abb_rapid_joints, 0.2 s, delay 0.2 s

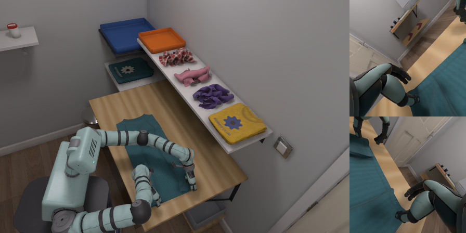R joints 124 28 -102 108 -134 113 -65, 473 -20 44, -1 1 -100, 67 -75 -1, 39, tips 13 14 104, 18 65 105, 3 65 106. L joints 83 34 -44 63 105 -82 -6, 674 62 45, 0 1 -100, -41 91 1, 39, tips 12 -14 104, 18 -65 106, 3 -65 106. Torso joints 130. Base. Camera 458 -622 1330, 9 69 -72, 100 -6 7
T_ROB_R: MoveAbsJ [123.9,28.3,-102.0,107.9,-133.5,112.5,-64.9], vmax, fine, tool0;
T_ROB_R: g_MoveTo 38.9;
T_ROB_R: Set_thumb [12.7,13.7,104.4];
T_ROB_R: Set_index [17.7,65.1,105.4];
T_ROB_R: Set_middle [3.3,65.3,105.5];
T_ROB_L: MoveAbsJ [83.2,34.1,-43.8,62.5,104.8,-81.6,-6.5], vmax, fine, tool0;
T_ROB_L: g_MoveTo 39.1;
T_ROB_L: Set_thumb [12.4,-13.5,104.4];
T_ROB_L: Set_index [18.1,-65.1,105.5];
T_ROB_L: Set_middle [3.0,-65.3,105.7];
Set_torso [130.1];
Set_base [0.0,0.0,0.0];

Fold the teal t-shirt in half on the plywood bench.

T_ROB_R: MoveAbsJ [120.5,27.9,-102.4,107.3,-134.6,110.4,-62.6], vmax, fine, tool0;
T_ROB_R: g_MoveTo 39.0;
T_ROB_R: Set_thumb [12.9,13.4,104.4];
T_ROB_R: Set_index [17.7,65.3,105.4];
T_ROB_R: Set_middle [3.3,65.4,105.5];
T_ROB_L: MoveAbsJ [82.6,32.3,-44.4,58.8,103.5,-80.9,-9.3], vmax, fine, tool0;
T_ROB_L: g_MoveTo 39.2;
T_ROB_L: Set_thumb [12.3,-13.4,105.2];
T_ROB_L: Set_index [18.1,-64.9,105.5];
T_ROB_L: Set_middle [3.0,-65.2,105.7];
Set_base [0.1,0.0,0.0];
